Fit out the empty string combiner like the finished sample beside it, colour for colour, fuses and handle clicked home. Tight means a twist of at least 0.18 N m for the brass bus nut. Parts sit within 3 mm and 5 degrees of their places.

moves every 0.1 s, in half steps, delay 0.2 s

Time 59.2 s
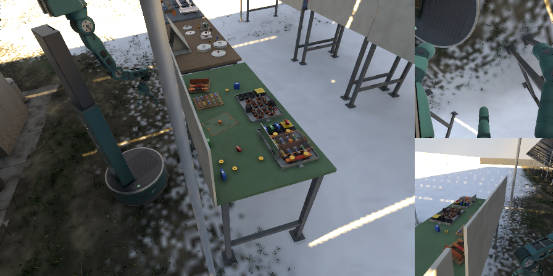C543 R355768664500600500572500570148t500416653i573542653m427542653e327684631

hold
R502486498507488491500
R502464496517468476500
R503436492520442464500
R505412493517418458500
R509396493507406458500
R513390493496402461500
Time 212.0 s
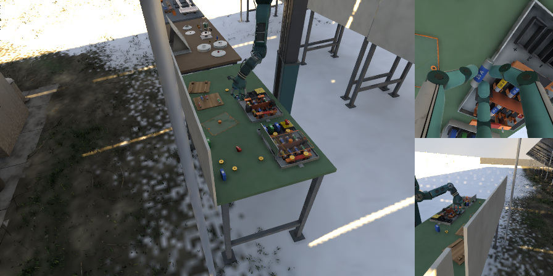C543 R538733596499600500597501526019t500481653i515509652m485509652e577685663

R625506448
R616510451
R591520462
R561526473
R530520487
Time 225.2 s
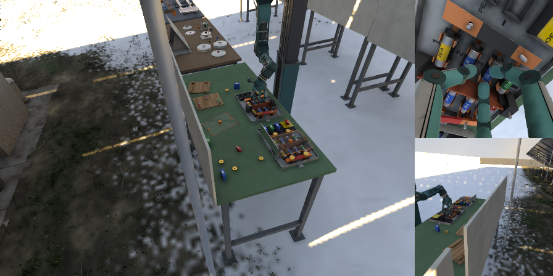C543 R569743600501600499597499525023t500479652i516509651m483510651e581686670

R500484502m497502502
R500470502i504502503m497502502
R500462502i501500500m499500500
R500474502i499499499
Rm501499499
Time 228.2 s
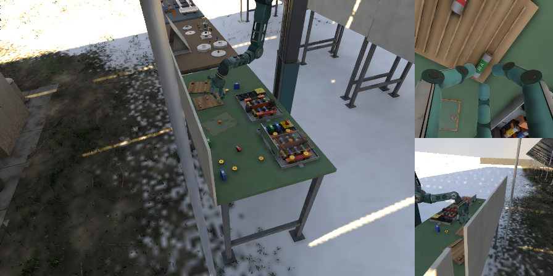C543 R501742618500600500597500526030t500477652i520511653m480512652e569684664

R500520500
hold
hold
Rt500502500i498499500m502499500
Rt500504500i496498500m504498500
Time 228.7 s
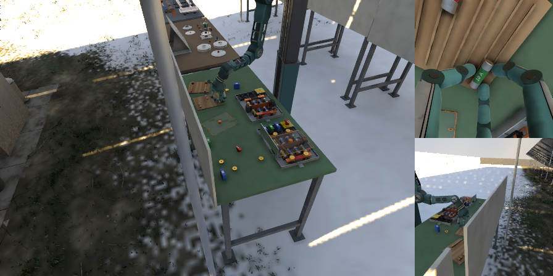C543 R501749618500600500597500526030t500477652i520511652m480512652e569684664

Rt500504500
Rt500504500i495497500m504498500
Rt500504500i495497499m504498500
Rt500499500i494497499m504498500
Rt500501499i498499499m502499499
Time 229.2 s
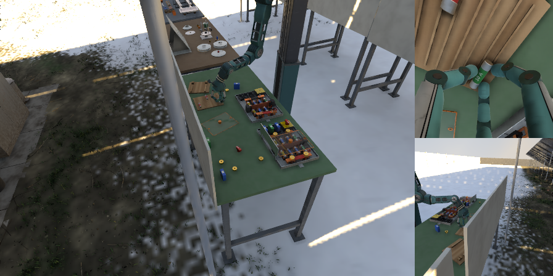C543 R501749619500600500597500526023t500480652i518511653m483510652e569684664

hold
R500498498t500503499i498499499
R500474498
R504446496500508500500
R532428485500534500500
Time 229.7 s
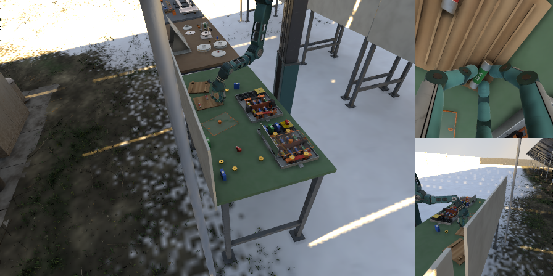C543 R501749618500600500597500526020t500480652i516509652m485509652e569684664

R565428473500564500500
R589450462500588500500
R598474457500600500500
R596490456500604498500
R591498458496600500500
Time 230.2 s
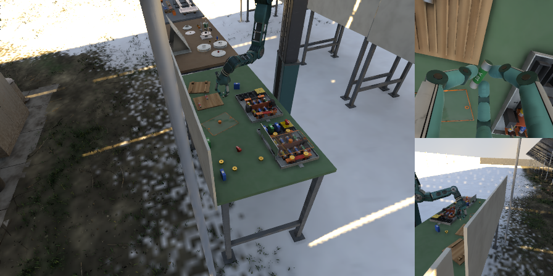C543 R512734613500600500599500487019t500481652i515509652m485509652e571684662

R589502462471586505500
R590502468446572512500
R585502477435568505500
R577500479435572491500
R565502477442578475500
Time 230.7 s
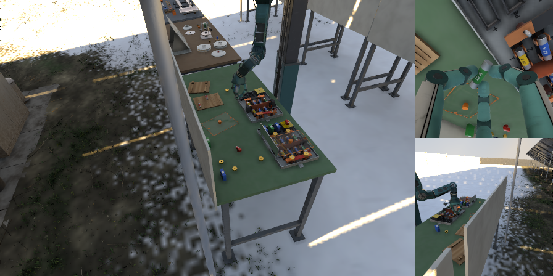C543 R536733602491598482560491420019t500481652i515509652m485509652e575684660

R557504476452580464500
R553504476461584455500
R553502476472586448500
R553500478486584446500
R555500476498584443500
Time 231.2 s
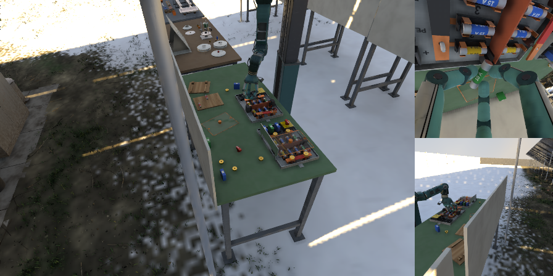C543 R552733595482583448492446416019t500481652i515509652m485509652e581686673

R562500471513582441500
R569500464525578442500
R582504455544568451500
R590510452557556462500
R581516459551538476500
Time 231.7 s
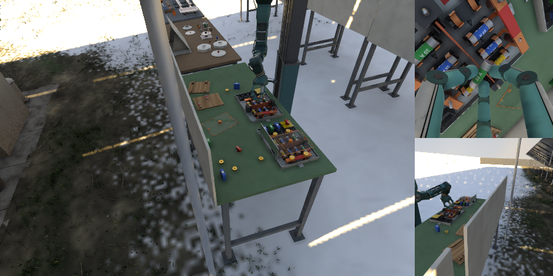C543 R567733589488592462418469451019t500481652i515509652m485509652e578685664

R562524471538524488500
R534518486519512494500
R512506497
R502500502
hold
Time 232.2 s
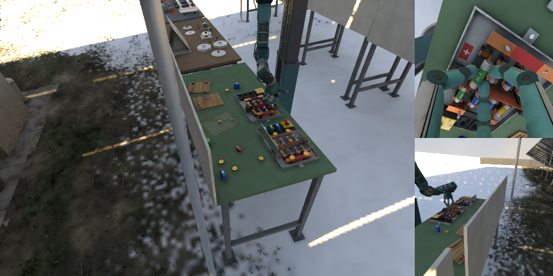C543 R585737581499600500403499475019t500481652i515509652m485509652e577679642

R500502498
R500514498498500500500
R500526498496500500500
R500530502496500500500
R500524502
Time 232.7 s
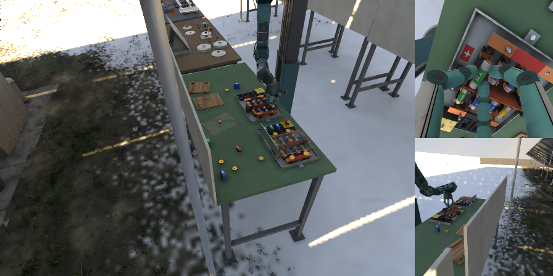C543 R585738581500600499403500475019t500481652i515509652m485509652e577680642

R498514502
hold
hold
hold
hold
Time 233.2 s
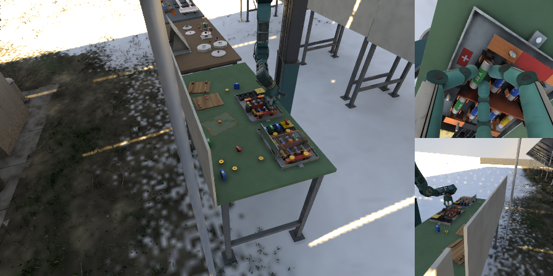C543 R585743581500600497403500475019t500481652i515509652m485508652e577680643

Rt500501500i501501500m499501501
Rt500499500i503502500m497502501
Rt500498500i504502500m496502501
Rm495503501
hold
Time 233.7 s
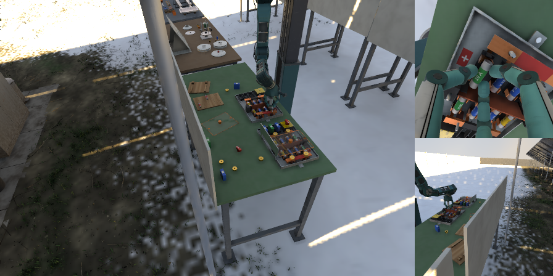C543 R585743581500600498403500475021t500480653i516509652m485509652e577680643

R504496500m495503501
R508484503502500500500m497502501
R513480506m500500501
R519486506504500500500m501499500
R519494506
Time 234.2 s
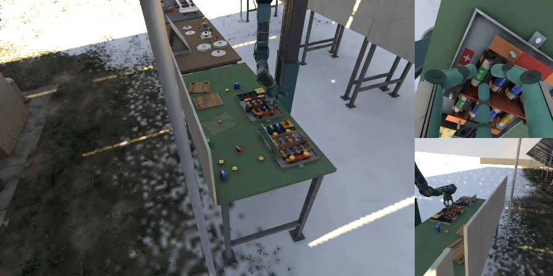C543 R586741581500600498403500475027t500479653i519511652m480512653e577680643

R510500503
R502508500
R500514500
R500518500
R500524502i500500501
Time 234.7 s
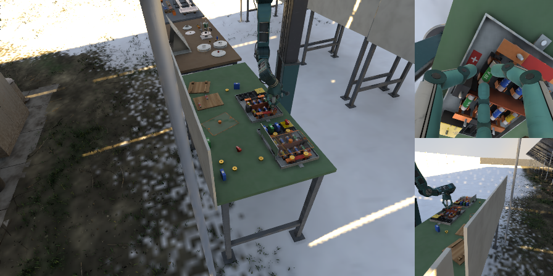C543 R589741582500600500403500475026t500479653i518511652m481511652e578680644

R500524502
R500520502i502501502
R500506502m497502503
R500492502
R500476502i504502503m496502503
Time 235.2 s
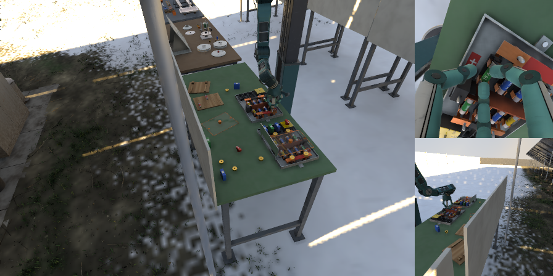C543 R589743582500600499403500475023t500479653i516509651m484509651e578680643

R500464500i502501501
R500468502i500500499m500500499
hold
hold
R500500500
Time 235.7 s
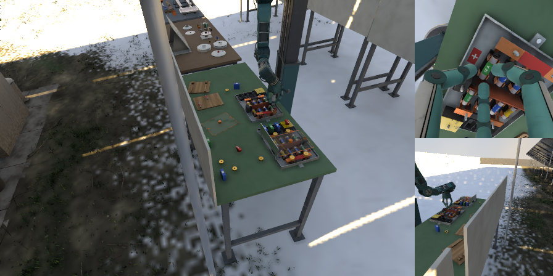C543 R589737582500600500403500475027t500479653i519511653m481511654e578680644

R500500498
hold
R496500498500502500500
R479498486500512500500
R457496469500526500500
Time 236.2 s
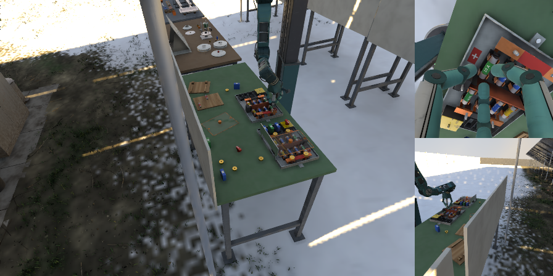C543 R589737582500600500403500475026t500479653i519511652m481511652e578680644

R439494453500540500500
R427496447502546500500
R426494445500548500500
R429496450500544500500
R448504464500534500500
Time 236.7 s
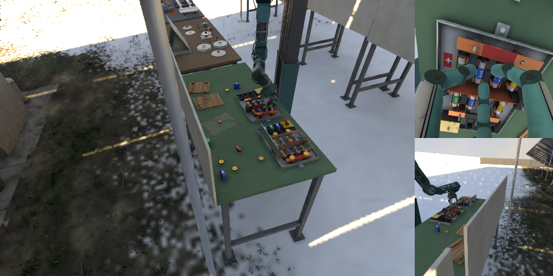C543 R575736572500600501400500505026t500479653i519511652m481511652e573678638

R466512476500522502500
R487518490
R496518498
R500518500498500500500
R500516500
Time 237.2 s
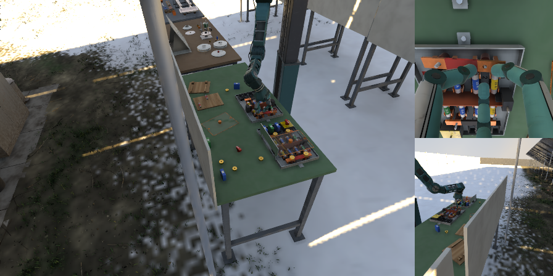C543 R565738565500600501404500526026t500479653i519511652m481511652e568674632

R500510500
R500504500
hold
hold
R500474504500498500500t500497500i502501500m498501500
R494452513500492500500t500496500i503502500m497502500
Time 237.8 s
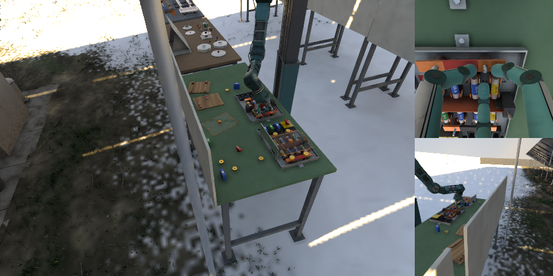C543 R565741565500600500404500527026t500479653i519511652m481511652e568674632

R473454545500476502500
R452472583498460504500
R442490606484454514500
R441498610467456522500
R445500611460452536500
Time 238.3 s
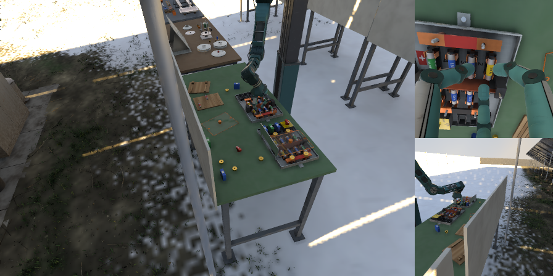C543 R560733574499600499401499511033t500475653i521512652m478512652e567677638

R450500607461444546500
R455500594472436553500
R459502582487430557500
R462502572504424555500
R462502568516422550500
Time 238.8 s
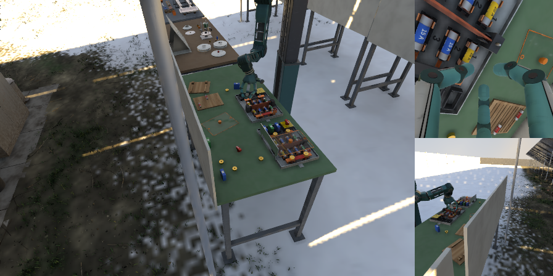C543 R546732600477590463411465470034t500475653i522513652m478513653e579686670

R463502564527420545500
R461502564534420540500
R458500570543422529500
R453498575550424520500
R442500582554428504500
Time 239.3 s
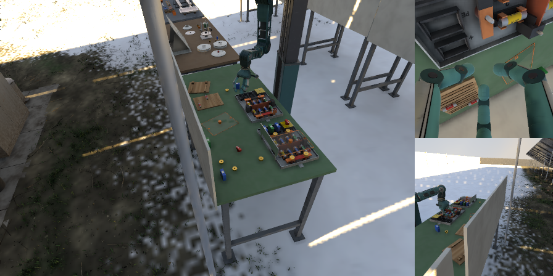C543 R536732617470584455471447420034t500475653i522513652m478513653e587685682

R433504591554434486500
R430514601545442475500
R436528605532450469500
R454544585517460478500
R476550554507470491500
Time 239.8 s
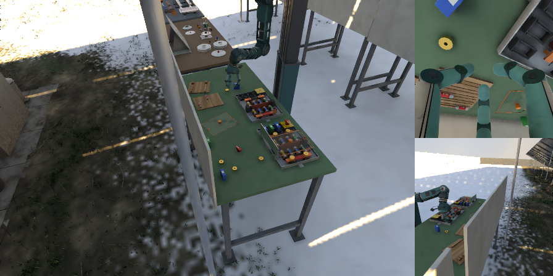C543 R523733640494598481527483405034t500475653i522513652m478513653e582686675

R491538523502482500500
R499518506
hold
hold
R498518502
